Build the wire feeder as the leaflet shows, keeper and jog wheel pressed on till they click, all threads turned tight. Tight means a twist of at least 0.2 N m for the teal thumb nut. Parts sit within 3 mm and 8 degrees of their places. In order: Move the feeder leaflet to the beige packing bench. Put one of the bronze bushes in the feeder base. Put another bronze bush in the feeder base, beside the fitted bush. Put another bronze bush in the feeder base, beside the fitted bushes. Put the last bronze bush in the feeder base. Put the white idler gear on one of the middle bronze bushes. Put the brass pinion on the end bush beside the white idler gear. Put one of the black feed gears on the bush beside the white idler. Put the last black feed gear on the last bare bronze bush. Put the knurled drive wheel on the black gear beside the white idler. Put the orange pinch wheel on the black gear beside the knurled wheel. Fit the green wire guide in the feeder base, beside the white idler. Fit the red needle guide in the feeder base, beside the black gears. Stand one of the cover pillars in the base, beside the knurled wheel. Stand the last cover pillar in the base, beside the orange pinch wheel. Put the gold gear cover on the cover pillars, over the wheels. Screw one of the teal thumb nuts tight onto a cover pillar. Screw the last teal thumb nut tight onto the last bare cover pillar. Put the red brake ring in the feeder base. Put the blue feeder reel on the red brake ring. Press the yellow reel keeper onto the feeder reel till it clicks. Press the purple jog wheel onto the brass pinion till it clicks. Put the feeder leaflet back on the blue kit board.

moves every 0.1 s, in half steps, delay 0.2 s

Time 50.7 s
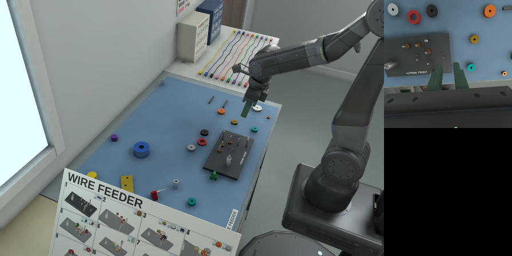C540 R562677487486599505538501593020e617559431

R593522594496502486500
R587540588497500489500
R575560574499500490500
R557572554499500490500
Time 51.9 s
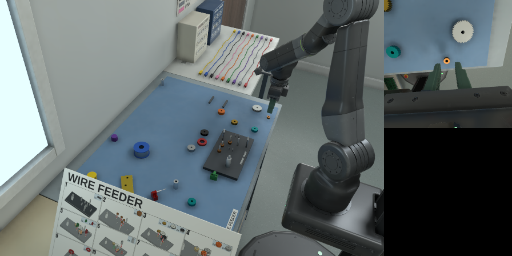C540 R594698520500600500538500592026e606568462

hold
R499498497
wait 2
R499504497
R500510496
R499518495
R498524496
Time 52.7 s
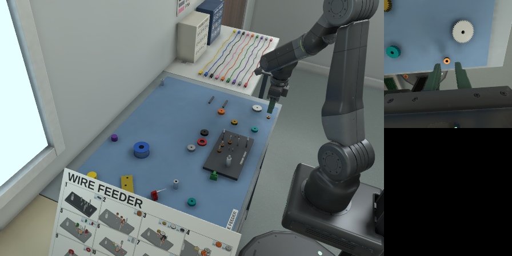C540 R594699520500600500538500592026e606568463

R499530497
R501532498
R502524497
R500516496
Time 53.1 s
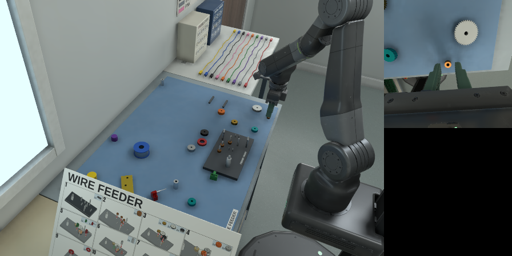C540 R594704520500600500538500592026e604570466

R499506497
hold
hold
R501498498500500500480
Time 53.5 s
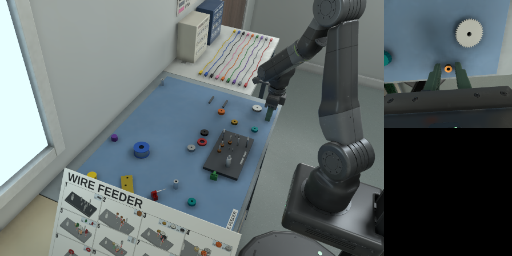C540 R594708519500600500538500592026e602572469

hold
hold
hold
hold
hold
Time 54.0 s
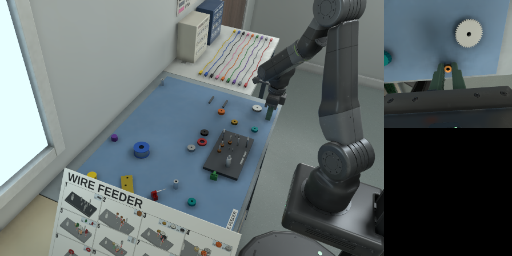C540 R594707519500600500538500592013e602571469

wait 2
R498484496
R493466489
R473452463
R451450434
R431452411
R422458399
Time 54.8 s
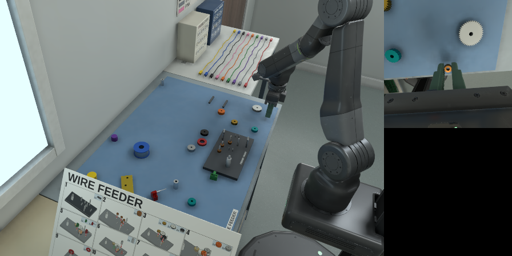C540 R591701516500600500539500592013e604568462

R419466393
R419474393
R422482396
R426488404
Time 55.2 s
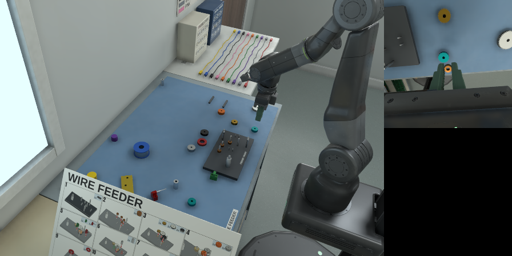C540 R575692496500600501538499592013e605563444

R438498420
R453508438
R471516462
R485520482
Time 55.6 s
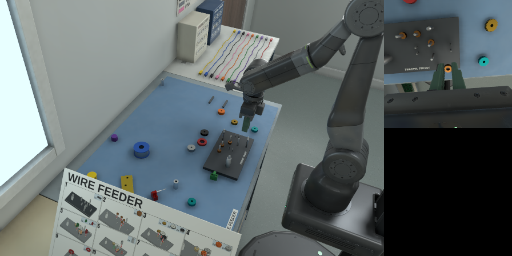C540 R560690476500600501538499592013e605561435

hold
hold
R500500500499500502500
hold
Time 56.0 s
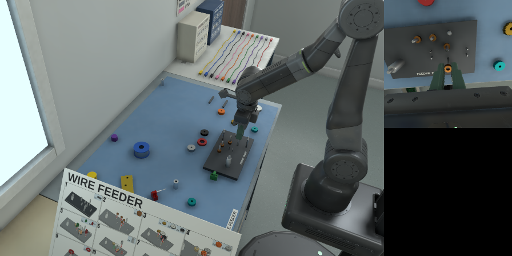C540 R556693470500600500538500592013e601562434

hold
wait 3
R502500501
hold
hold
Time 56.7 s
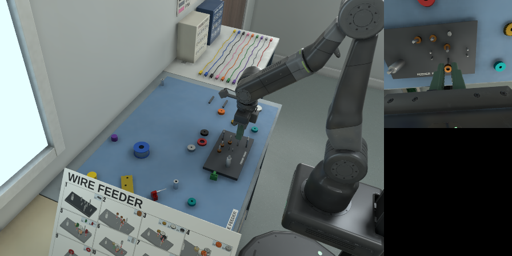C540 R556693470499600500538501592013e601562435

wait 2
R503502499
R503504499
R501508498
R501510498
R500510500
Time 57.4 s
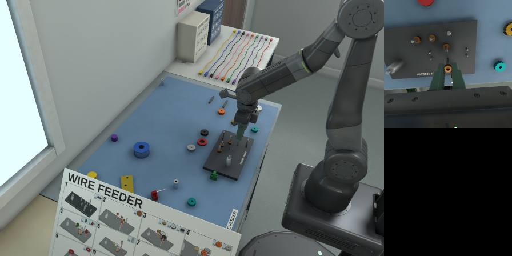C540 R556694471499600500538501592013e601562435

R500510500
R501510498
R503510499
R502510501
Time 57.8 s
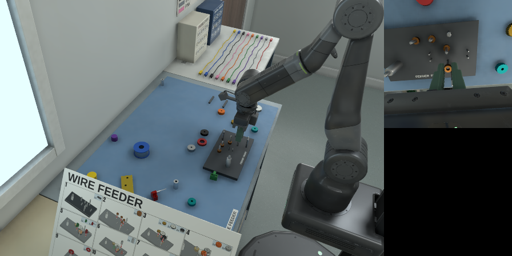C540 R556696471499600500538501592013e599563436

R500510500
R501508498
R501508498
R502510501
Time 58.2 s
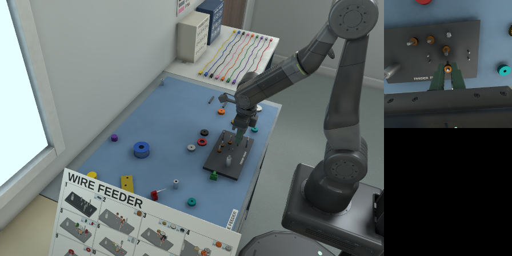C540 R556698471499600499538501592013e596564437

R502510501
R501510498
R501510498
R500510500
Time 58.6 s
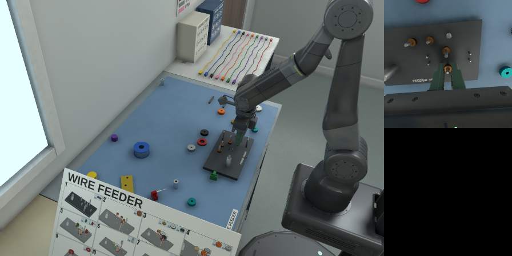C540 R556701471499600499538501592013e594565437

R502510501
R503508499
R501506498
hold
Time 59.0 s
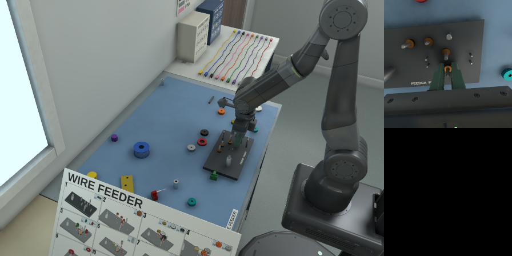C540 R556703471500600499538501592013e592565438

hold
hold
R502500501500500500510
R502500501500500500507
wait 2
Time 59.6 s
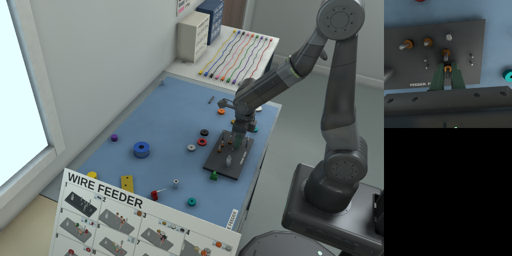C540 R556704471500600499538501592013e591566439

hold
R501498498
R501490498
R501474498
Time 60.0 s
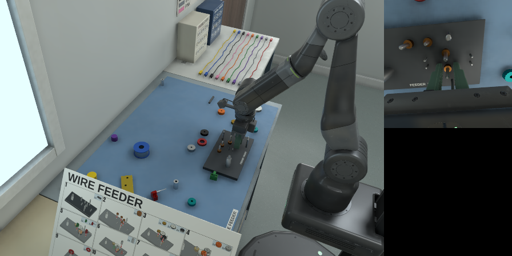C540 R556704471500600499538501592020e591566439

R502446504
R506416513
R518404536
R533410570
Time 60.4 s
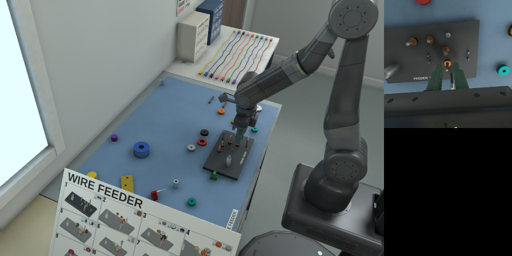C540 R556696471500600500538501592020e597564436

R545428598501500498531
R551450615
R556472623
R558488627
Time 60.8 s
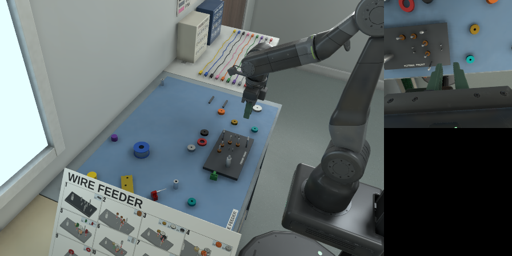C540 R563678487499600500538501592020e611560434

R558506627
R556522626
R552540616
R545560601
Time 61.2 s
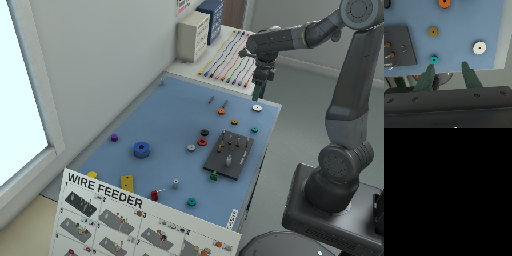C540 R575676514499600499538501592051e609562445

R533574570
R519576539
R508564514
R502546501
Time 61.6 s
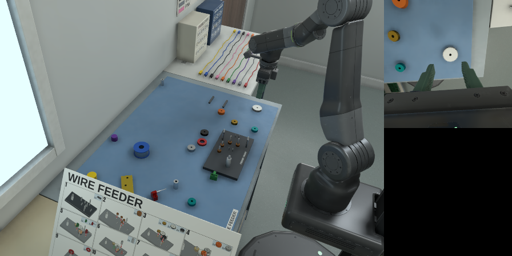C540 R583689533500600499538501592051e604569464

R501526498
hold
hold
hold
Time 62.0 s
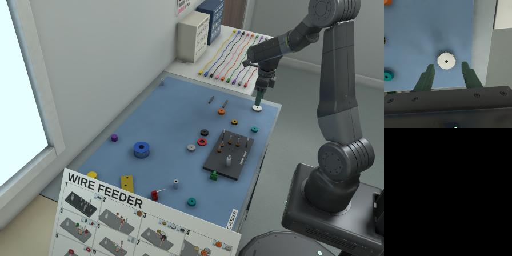C540 R584698534500600500538500592051e600573471

hold
hold
R500498496
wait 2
R499500497
hold
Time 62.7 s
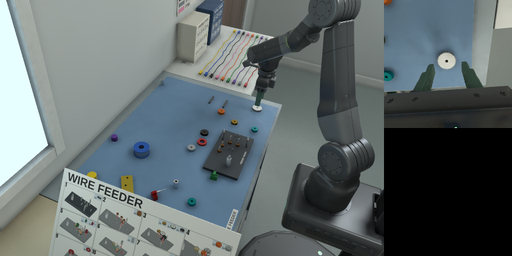C540 R584698534500600500538500592051e600573471

hold
R499502497
R500508496
R500518496
R500524496
R500530496
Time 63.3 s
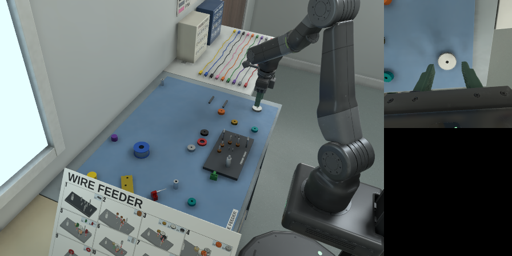C540 R584699534500600500538500592051e600573472

R499530497
R499524497
R499514497
hold
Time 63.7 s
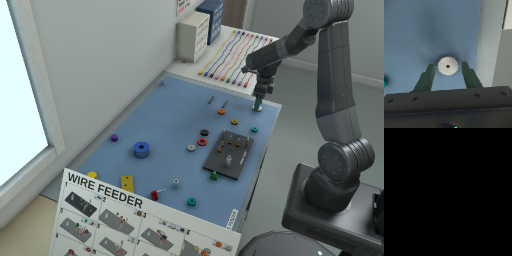C540 R584705534500600500538500592051e598576475

R501500498
R501498498500500500477
hold
hold
hold
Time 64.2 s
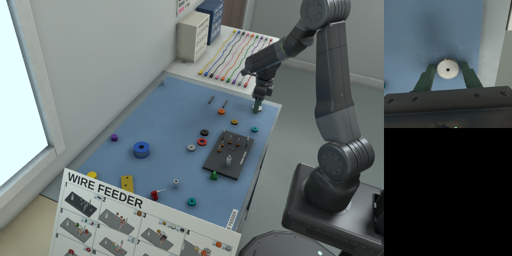C540 R584707534500600500538500592051e597577476

hold
hold
R501484498
R499464497
R496436491500506500500
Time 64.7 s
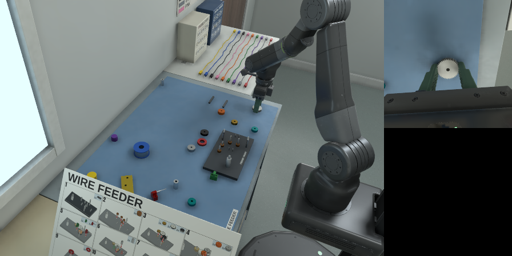C540 R584707534500600500538500592037e597577476

R491416483500514500500
R477412461500524500500
R462422438500534500500
R450438422500542500500
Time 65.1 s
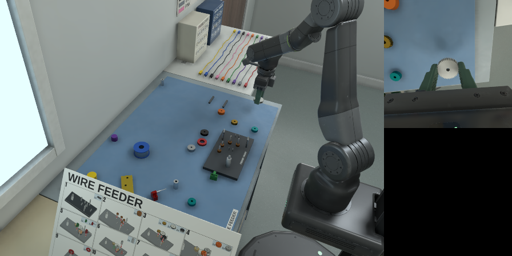C540 R582693531500600500545500589037e601572468

R445454415499546502500
R445468412497546501500
R443478411497548501500
R440486412499550502500
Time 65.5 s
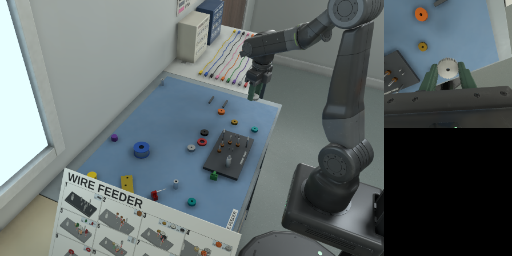C540 R571681515500600500571500571037e604565452

R441492410499550502500
R441498410499550502500
R441504410497548501500
R441514407497546501500
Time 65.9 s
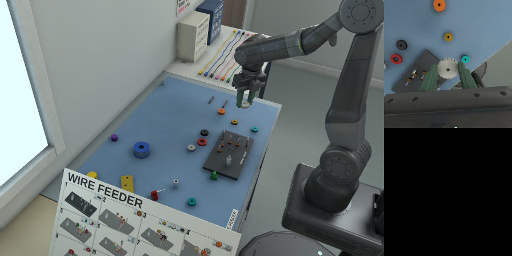C540 R559678496500600500591500540037e606562441

R441524410499544502500
R446538418499536502500
R454550432499530502500
R473560459499520502500
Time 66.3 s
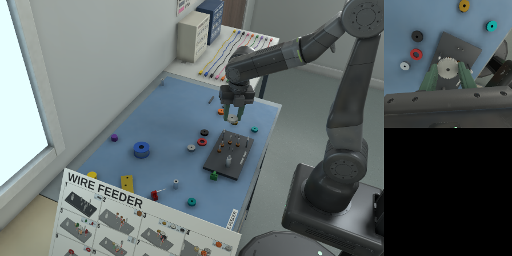C540 R546681477500600501600500508037e603562435

R490562482499510502500
R498550496
R500530500
R503514499
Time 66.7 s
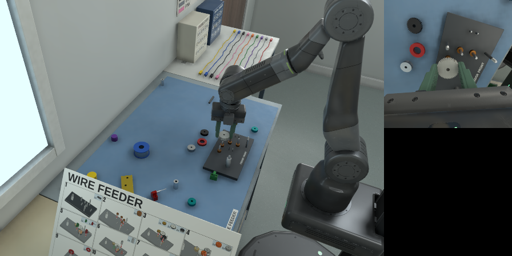C540 R541694469500600500600500495037e593565435

hold
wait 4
R502500501
hold
hold
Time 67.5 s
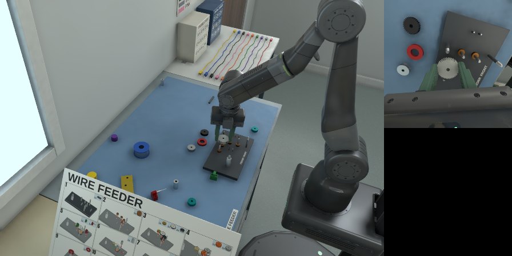C540 R541697469499600500600501495037e590566436

hold
R502500501
R502502501
R500504500
R501508498
R501510498
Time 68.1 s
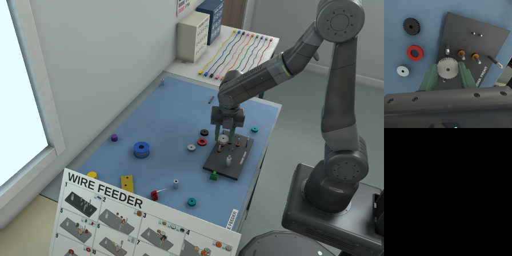C540 R541697469499600500600501495037e590566436

R502510501
R502508501
R500510500
R500510500
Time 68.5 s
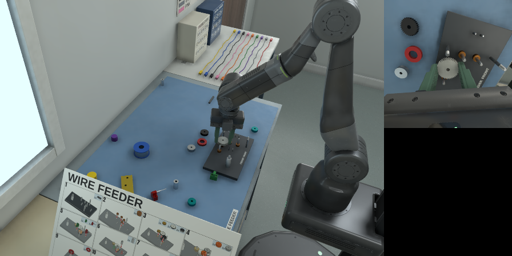C540 R541699469499600500600501495037e588567437

R500510500
R502508501
hold
hold
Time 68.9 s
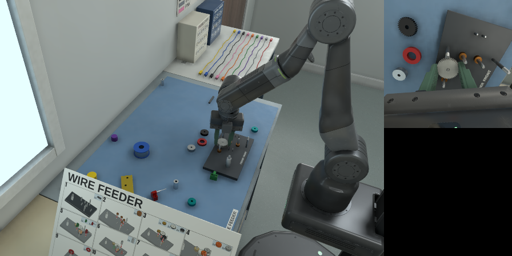C540 R541702469499600500600501495037e586568437

R500500500500500500510
R500500500500500500507
hold
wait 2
R503498499
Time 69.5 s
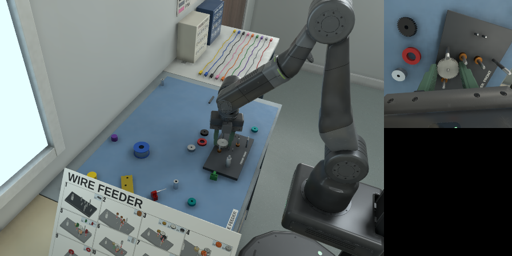C540 R541702469500600500600500495044e585568438

R503496499
R501484498
R502468501
R506442506
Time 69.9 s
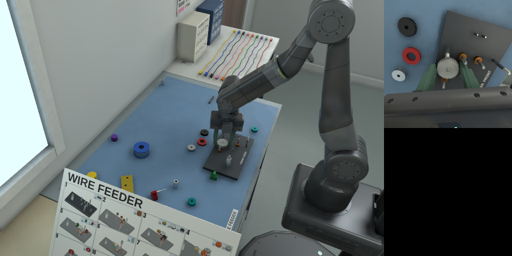C540 R541701469500600500600500495044e586568438

R509424519500500500491
R523434555
R539458592
R547484613
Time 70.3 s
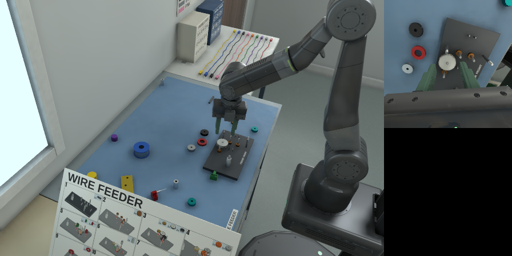C540 R542688473499600500600501496044e595564435

R548502616501500498500
R543520604
R538534589
R526544562
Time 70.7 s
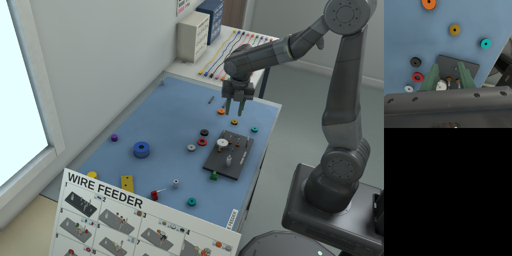C540 R552686496499600499600501495035e598564443

R516548537
R507542516
R505528503
R504512498
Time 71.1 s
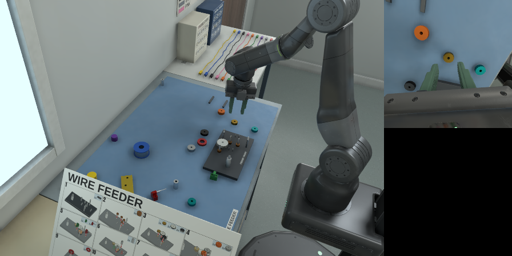C540 R557695508500600499600500495035e593569454

R501504498
hold
hold
R501502498
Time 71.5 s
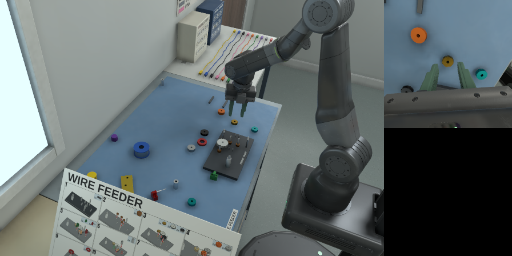C540 R557698508500600500600500495035e591570456

R501508498
R500518496
R500526496
R499530497
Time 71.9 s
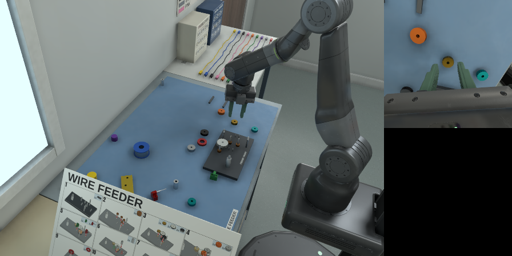C540 R557699508500600500600500495035e590571457

R501530498
R501524498
R502514497
R502506497
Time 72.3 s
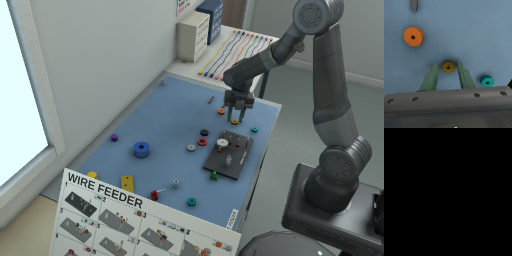C540 R557706508500600500600500495035e586573460

hold
hold
R501498498500500500477
hold
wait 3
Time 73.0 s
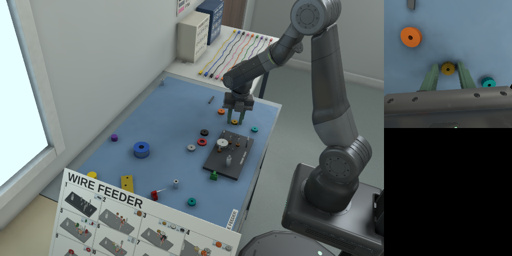C540 R557707508500600500600500495035e585574461

hold
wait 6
R501482498
R500464496
R494442478500502500500
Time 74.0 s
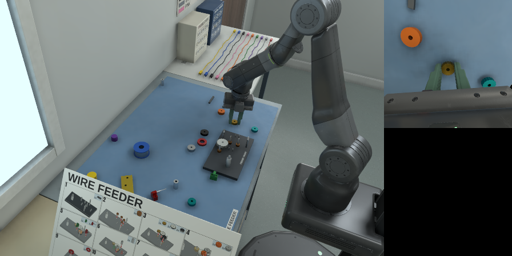C540 R557707508500600500600500495023e585574461

R485428454500506500500
R471432423500510500500
R460446398500512500500
R454464385500512500500
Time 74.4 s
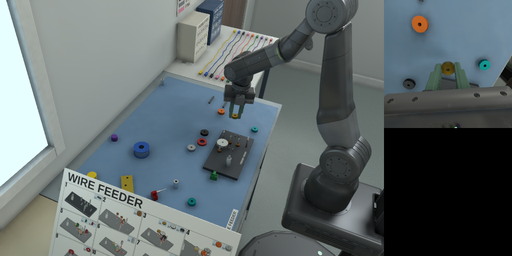C540 R554694501500600500600500492023e591569453

R453478382497512501500
R454492388497512501500
R460502398497510501500
R469518419497508501500
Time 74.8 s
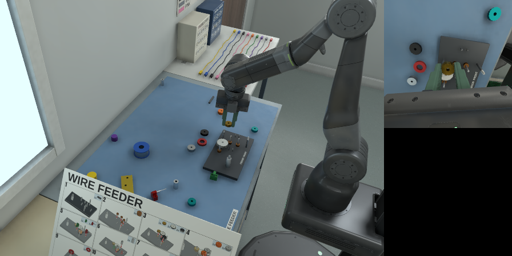C540 R544687477500600500599500483023e597564438

R479530444
R488532472499502502500
R496524491
R501512498
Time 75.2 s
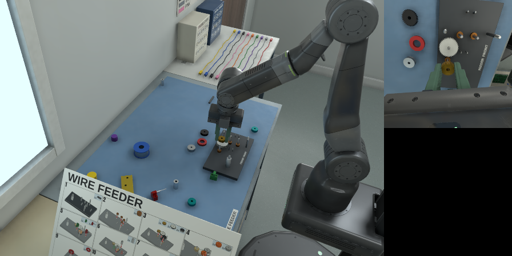C540 R539692462500600500598500479023e594564432

hold
R502500501
hold
hold
hold
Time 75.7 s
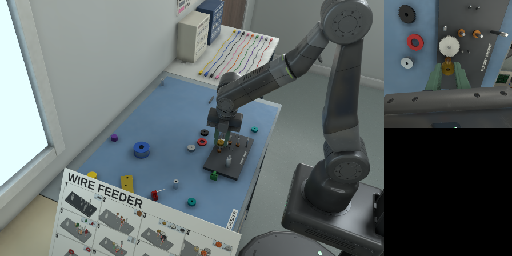C540 R538694461499600500598500479023e591565432

hold
R502500501
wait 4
R500502500
R500504500
R503508499
R503510499
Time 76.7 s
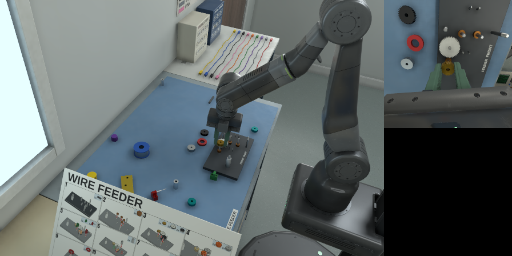C540 R538695462500600500598500479023e591565433

R502510501
R500508500
R501508498
R503510499
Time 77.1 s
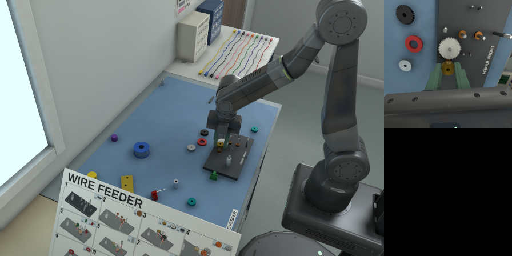C540 R538697462500600499598500479023e589566433

R502510501
R500510500
R500510500
R503508499
